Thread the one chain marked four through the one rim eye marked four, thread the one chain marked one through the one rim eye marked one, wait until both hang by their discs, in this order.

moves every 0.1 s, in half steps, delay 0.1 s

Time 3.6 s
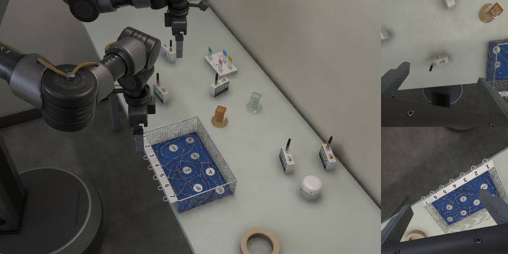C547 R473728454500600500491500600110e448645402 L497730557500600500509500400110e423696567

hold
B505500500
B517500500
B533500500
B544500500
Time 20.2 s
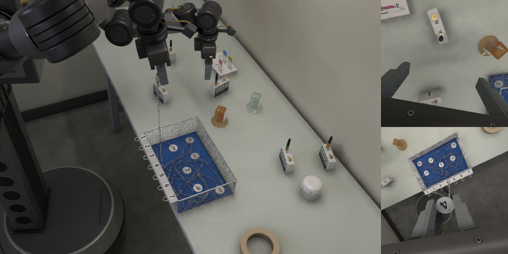C547 R489681459514599506520503402029e451603401 L522755559500600500509500400110e448721569

hold
hold
hold
hold
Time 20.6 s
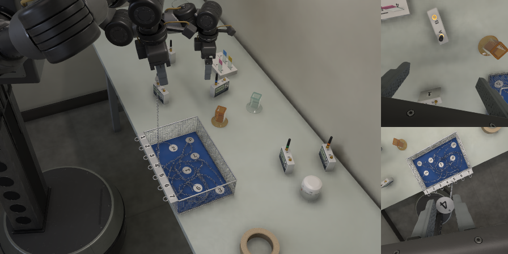C547 R489682459514599506520503402029e451603400 L522755559500600500509500400110e448721569

hold
hold
hold
hold
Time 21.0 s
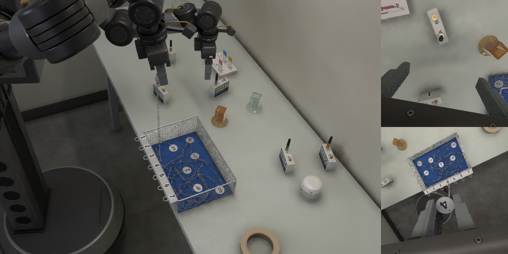C547 R489682459514599506520503402029e451603400 L522755559500600500509500400110e448721569

hold
hold
hold
hold
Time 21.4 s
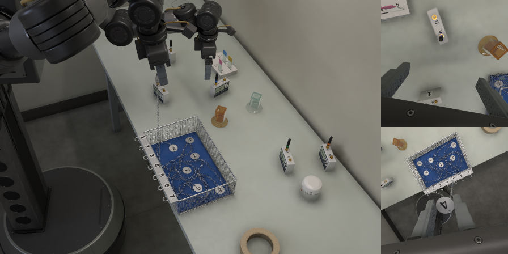C547 R489682459514599506520503402029e451603400 L522755559500600500509500400110e448721569

hold
hold
hold
hold
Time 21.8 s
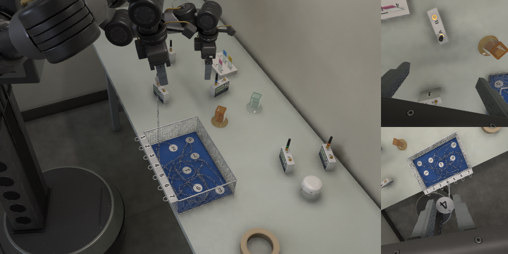C547 R489682459514599506520503402029e451603400 L522755559500600500509500400110e448721569

hold
hold
hold
hold
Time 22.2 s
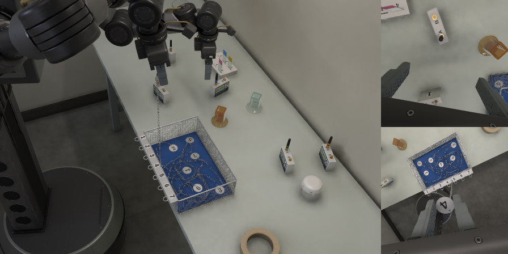C547 R489682459514599506520503402029e451603400 L522755559500600500509500400110e448721569

hold
hold
hold
hold
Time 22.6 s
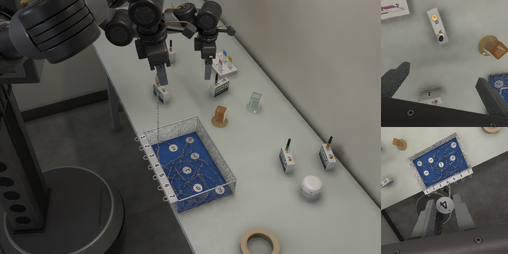C547 R489682459514599506520503402029e451603400 L522755559500600500509500400110e448721569

hold
hold
hold
hold
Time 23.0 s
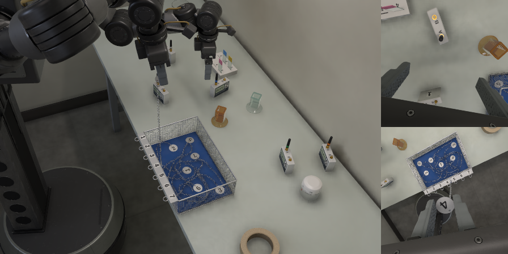C547 R489682459514599506520503402029e451603400 L522755559500600500509500400110e448721569

hold
hold
hold
hold
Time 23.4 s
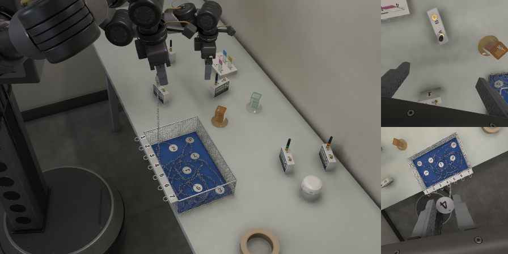C547 R489682459514599506520503402029e451603400 L522755559500600500509500400110e448721569

hold
hold
hold
hold
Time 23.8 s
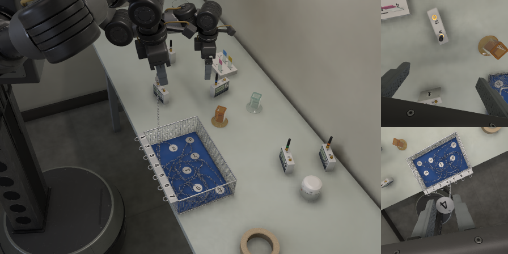C547 R489682459514599506520503402029e451603400 L522755559500600500509500400110e448721569

hold
hold
hold
hold
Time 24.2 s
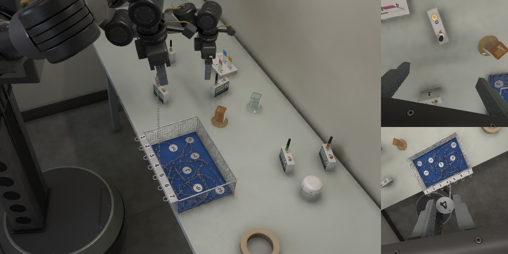C547 R489682459514599506520503402029e451603400 L522755559500600500509500400110e448721569

hold
hold
hold
R494500500
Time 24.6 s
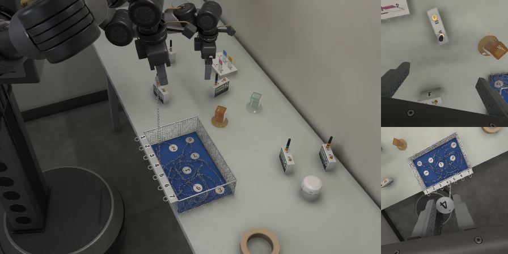C547 R489682459514599506520503402029e451603400 L522755559500600500509500400110e448721569

R488502501
R484504501
R484504501
R484504499
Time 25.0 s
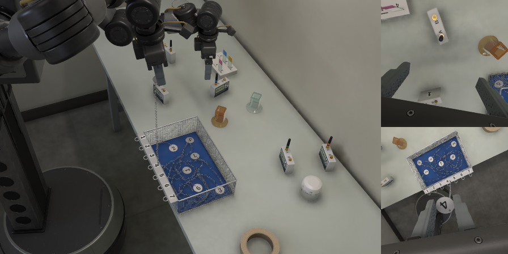C547 R488682459514599506520503402029e451603400 L522755559500600500509500400110e448721569

R484504499
R486504501
R486504501
R484506501
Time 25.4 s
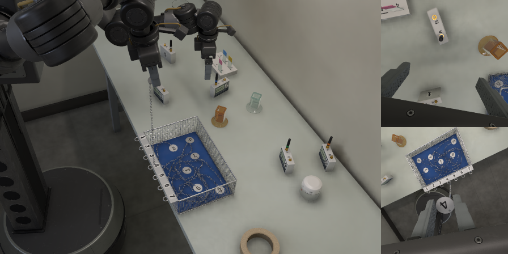C547 R484683459514599506520503402029e450603399 L522755559500600500509500400110e448721569

R486506501
R490510502
R496512500
R500516502
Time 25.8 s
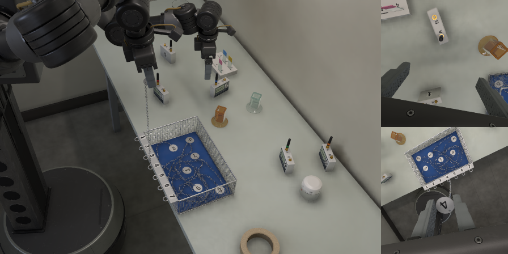C547 R482684459514599506520503402029e450604398 L522755559500600500509500400110e448721569

R500516504
R498518508
R498518508
R498518510e508500510
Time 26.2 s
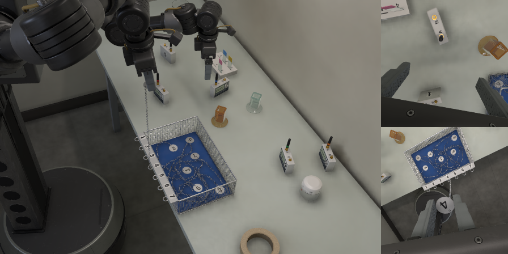C547 R481687460514599506520503402029e452605399 L522755559500600500509500400110e448721569

R500518508
R502520508
R504524504500500502500
R508528504498500504500
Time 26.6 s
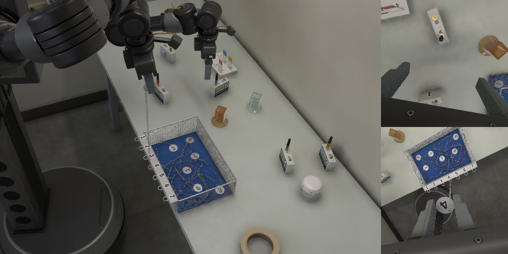C547 R481692462514599506520503402029e454606401 L522755559500600500509500400110e448721569

R512528505498500504500
R510528504498500504500
R504528502498500506500
R498536498498500508500
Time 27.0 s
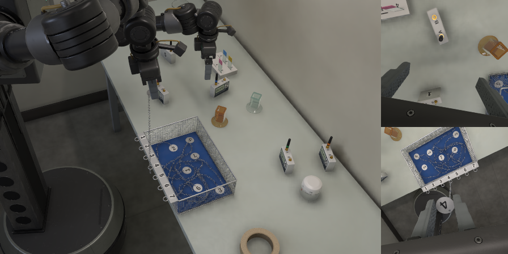C547 R483698463511599505520502402029e459609403 L522755559500600500509500400110e448721569

R494544496496500508500
R490562494496500510500
R490578496495502512500e535542520
R492590496496506508500
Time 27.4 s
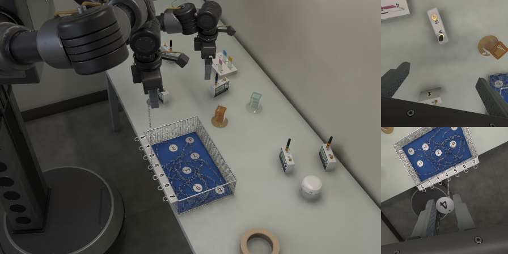C547 R482707462505600502520501402029e464615406 L522755559500600500509500400110e448721569

R496594496498510504500
R496596496500512500500
R498596498500514500500
R500596498500514500500e528568511
